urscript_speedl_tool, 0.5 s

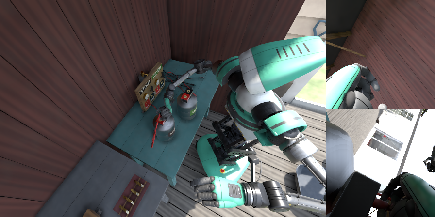R -129 853 535, -78 20 -60, 60 -5 -80, 2, tips 15 35 105, 18 58 108, 7 45 62, -10 43 56, -22 42 50. L 35 558 86, -82 57 6, 56 82 -5, 14, tips 17 -27 106, 17 -68 107, 7 -44 74, -10 -40 66, -22 -39 59. Base. Camera 1898, -9 81 58, 99 11 0

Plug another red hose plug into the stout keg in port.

speedl(in_tool([0.011, -0.001, 0.004, 0.00, 0.00, 0.00]), a=5) # right
rq_move(255) # right
set_thumb([0.001, -0.001, 0.003]) # right
set_index([0.000, 0.001, -0.002]) # right
set_middle([0.000, 0.000, 0.000]) # right
set_ring([0.000, 0.000, 0.000]) # right
set_little([0.000, 0.000, 0.000]) # right
speedl(in_tool([0.000, 0.000, 0.000, 0.00, 0.00, 0.00]), a=5) # left
rq_move(218) # left
set_thumb([0.000, 0.000, 0.000]) # left
set_index([0.000, 0.000, 0.000]) # left
set_middle([0.000, 0.000, 0.000]) # left
set_ring([0.000, 0.000, 0.000]) # left
set_little([0.000, 0.000, 0.000]) # left
set_base([0.000, 0.000, 0.000])
